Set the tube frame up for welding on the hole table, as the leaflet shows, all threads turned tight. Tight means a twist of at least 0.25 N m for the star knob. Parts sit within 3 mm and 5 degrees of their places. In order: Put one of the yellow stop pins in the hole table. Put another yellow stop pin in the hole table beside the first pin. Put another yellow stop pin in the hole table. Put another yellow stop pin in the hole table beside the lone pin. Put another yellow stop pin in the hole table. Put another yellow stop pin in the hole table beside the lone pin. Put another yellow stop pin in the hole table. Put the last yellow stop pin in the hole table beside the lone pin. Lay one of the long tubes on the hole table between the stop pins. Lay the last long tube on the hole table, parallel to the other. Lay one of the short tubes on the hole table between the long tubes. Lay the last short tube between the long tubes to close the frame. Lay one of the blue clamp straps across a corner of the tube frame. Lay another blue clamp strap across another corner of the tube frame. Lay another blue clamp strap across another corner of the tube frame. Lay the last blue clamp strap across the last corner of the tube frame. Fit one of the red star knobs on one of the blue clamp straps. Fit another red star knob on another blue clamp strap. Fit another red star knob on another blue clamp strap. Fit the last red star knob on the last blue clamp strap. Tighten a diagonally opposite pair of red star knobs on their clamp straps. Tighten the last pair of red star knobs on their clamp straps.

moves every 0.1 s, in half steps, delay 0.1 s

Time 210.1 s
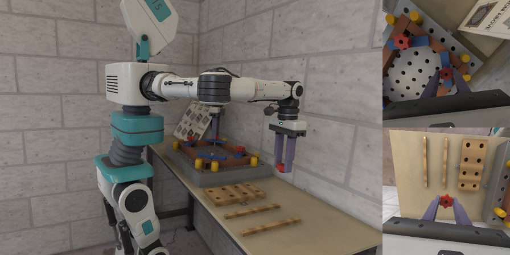C511 R579573451501600499463501593041e516505410 L536579583500600501535500594041e472507621

R431502579501426502500
R431502581502426504500
R431504581502426504500
R431502579501426502500
R431502579501428502500
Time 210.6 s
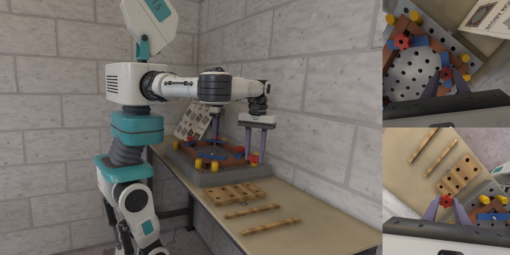C511 R560573472501600500411501545041e517505411 L536579583500600501535500594041e472507621

R433502578501428502500
R433500578501428502500
R430500577501428502500e552520545
R432502576501428502500
R436500574500428500500
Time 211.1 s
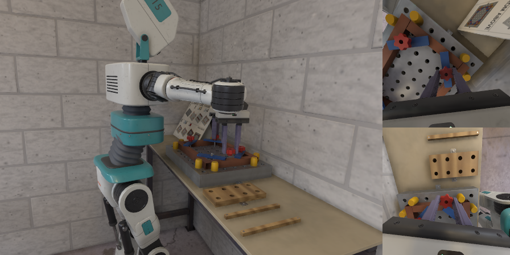C511 R541574494501600500403501476041e528511420 L536579583500600501535500594041e472507621

R438502570501434502500
R455508555501450502500
R471516534500468500500
R484512516500486500500
hold
